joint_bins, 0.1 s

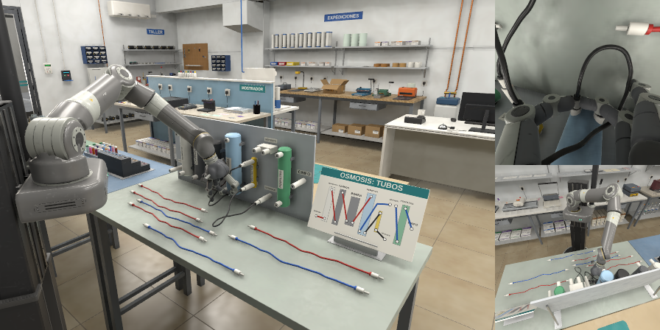R joints -67 68 -43 91 -118 -27 66, 643 335 68, 40 -5 -92, -48 84 -26, 6, tips 0 -17 158, 30 95 176, 0 13 161, -30 95 176. Torso joints 928. Base. Camera 232 -1011 670, 33 89 -31, 94 -35 -1

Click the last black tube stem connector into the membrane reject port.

128 129 128 127 128 127 129 0 128 123 131 128 134 125 128 135 134 128 134 125 128 128 128 128
